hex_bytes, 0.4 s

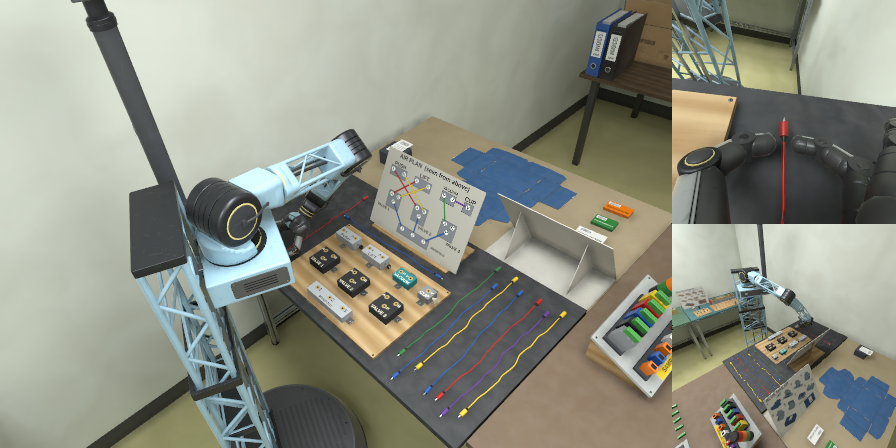R -385 1364 1434, -66 63 -41, -62 -14 77, 17, tips 0 -22 158, 30 125 156, 0 19 160, -30 125 156. Camera 1393, -7 66 75, 99 11 0

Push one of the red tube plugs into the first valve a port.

8218128687FF800801E3C800800800800800800800800800800800800
